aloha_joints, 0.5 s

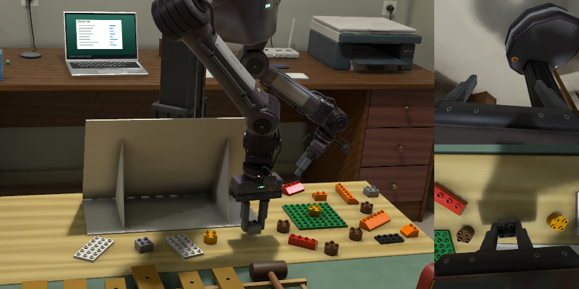R joints 39 83 -93 110 -39 -21 -25, 254 -384 776, 0 0 -100, -75 -66 0, 30. L joints -12 -2 29 73 9 -91 -29, 185 349 643, -46 -19 -87, 21 -97 10, 110. Torso joints 811. Base. Camera 642 -1711 1472, -33 88 -34, 93 37 6
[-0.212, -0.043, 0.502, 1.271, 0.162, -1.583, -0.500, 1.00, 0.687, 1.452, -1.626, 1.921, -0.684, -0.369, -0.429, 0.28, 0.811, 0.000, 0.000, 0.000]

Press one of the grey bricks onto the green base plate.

[-0.208, -0.041, 0.502, 1.263, 0.162, -1.580, -0.499, 1.00, 0.877, 1.340, -1.584, 2.003, -0.979, -0.401, -0.151, 0.00, 0.812, 0.000, 0.000, 0.000]
